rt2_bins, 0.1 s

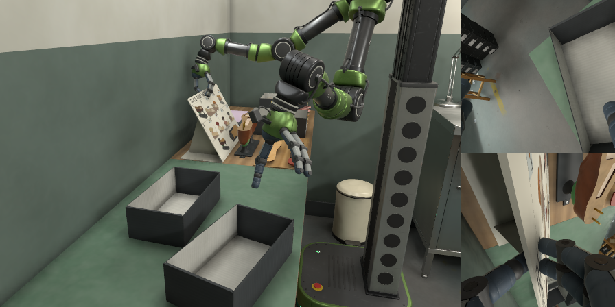R 720 -89 250, -33 42 -84, -93 0 36, 0, tips 0 -10 146, 12 8 147, -12 7 147. L 286 778 251, -9 64 -76, 71 -50 -50, 126, tips 0 75 145, 12 -74 146, -12 -74 147. Base. Camera 216 1477 552, 23 -91 -34, -97 -24 0

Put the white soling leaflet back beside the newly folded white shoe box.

0 120 128 132 128 123 128 255 128 132 125 128 125 126 128 125 127 128 128 128 128 128 128 0 128 128 128 128 128 128 128 128 128 128 128 128
